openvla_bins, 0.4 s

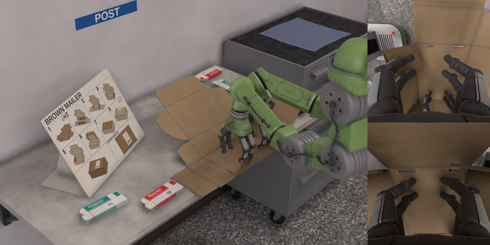R 273 67 2121, 0 86 51, 72 35 -60, 49, tips 18 -33 147, 18 33 147, -18 32 147, -18 -33 147. L 182 105 1959, -3 84 54, -72 -39 58, 60, tips 19 38 147, 18 -38 146, -18 -36 146, -18 38 147. Base. Camera 1161, 0 -86 -51

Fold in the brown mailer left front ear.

128 128 128 128 128 128 95 128 128 128 128 129 128 128 128 128 128 128 128 103 122 114 139 122 139 121 128 128 128 128 128 128 128 127 128 128 128 128 128 128 128
